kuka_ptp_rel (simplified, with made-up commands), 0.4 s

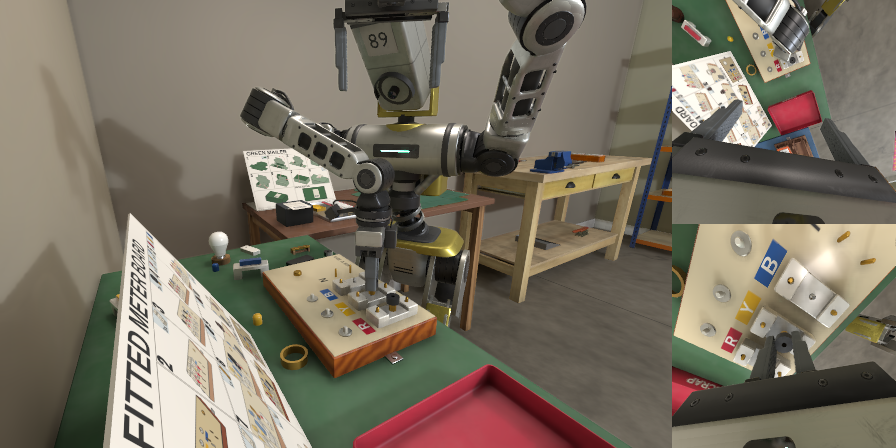R joints 109 2 -114 100 -73 65 163, 353 50 883, 0 0 -100, -96 -28 0, 22. L joints 140 15 -112 59 -45 110 -113, 449 110 1238, 0 1 -100, -42 91 1, 110. Torso joints 363. Base. Camera 895 288 1183, -82 -48 -29, -50 86 -2

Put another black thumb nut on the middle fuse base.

R: PTP_REL {A1 0.03, A2 0.01, A3 -0.02, A4 0.07, A5 0.00, A6 -0.07, A7 0.37}
R: GRIP(32.2)
L: PTP_REL {A1 0.02, A2 0.05, A3 0.00, A4 0.07, A5 0.00, A6 -0.02, A7 0.02}
